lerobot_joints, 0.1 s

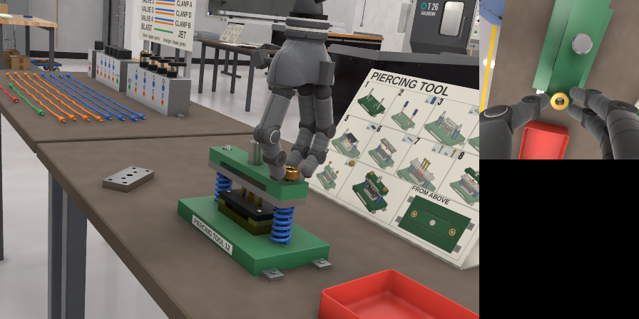R joints 116 44 -115 95 -82 18 115, 813 -348 154, 1 0 -100, 92 39 1, 30, tips 0 -27 177, 15 26 178, -15 25 178. Torso joints 674. Base. Camera 427 -1002 360, 41 87 -27, 91 -40 10
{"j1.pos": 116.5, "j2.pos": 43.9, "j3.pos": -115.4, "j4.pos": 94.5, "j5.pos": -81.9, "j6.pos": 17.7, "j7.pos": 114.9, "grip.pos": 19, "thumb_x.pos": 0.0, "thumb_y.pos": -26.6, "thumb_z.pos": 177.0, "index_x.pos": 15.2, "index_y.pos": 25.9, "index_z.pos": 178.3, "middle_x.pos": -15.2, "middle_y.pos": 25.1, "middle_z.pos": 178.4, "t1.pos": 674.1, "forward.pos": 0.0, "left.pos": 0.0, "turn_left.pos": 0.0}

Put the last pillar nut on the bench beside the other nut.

{"j1.pos": 116.9, "j2.pos": 43.6, "j3.pos": -116.3, "j4.pos": 94.6, "j5.pos": -81.2, "j6.pos": 18.0, "j7.pos": 136.0, "grip.pos": 13, "thumb_x.pos": 0.0, "thumb_y.pos": -22.0, "thumb_z.pos": 177.0, "index_x.pos": 15.2, "index_y.pos": 20.3, "index_z.pos": 178.3, "middle_x.pos": -15.2, "middle_y.pos": 20.7, "middle_z.pos": 178.3, "t1.pos": 673.2, "forward.pos": 0.1, "left.pos": 0.2, "turn_left.pos": 0.0}
